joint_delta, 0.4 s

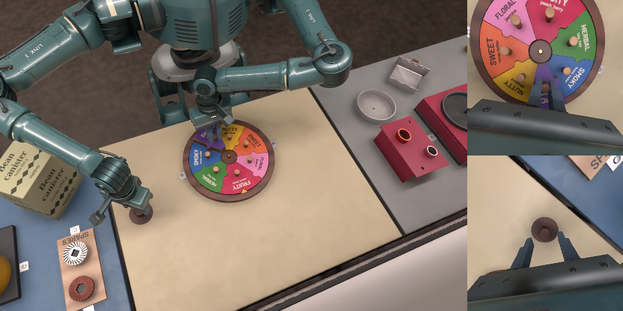R joints 87 68 -104 109 -97 74 83, 410 -327 55, 0 0 -100, -65 -76 0, 48. L joints 87 0 -107 116 -112 82 -58, 284 -57 57, 21 0 -98, 3 -100 1, 14. Torso joints 434. Base. Camera 753 -209 871, -42 20 -88, 38 93 3

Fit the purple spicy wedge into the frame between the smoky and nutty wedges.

L495495496490503501500486
